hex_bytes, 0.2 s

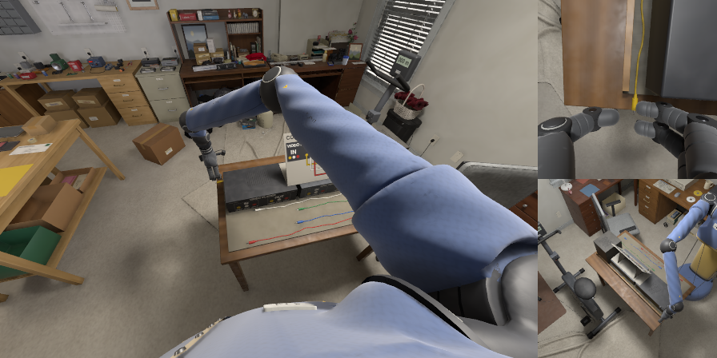R -297 752 702, 6 100 4, 23 2 -97, 22, tips 0 -23 158, 15 21 160, -15 21 160. Base. Camera 813, 0 75 66, 100 0 0

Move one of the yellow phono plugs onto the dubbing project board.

80583A8157E58147FCDA9800800800800800800800800800800800800
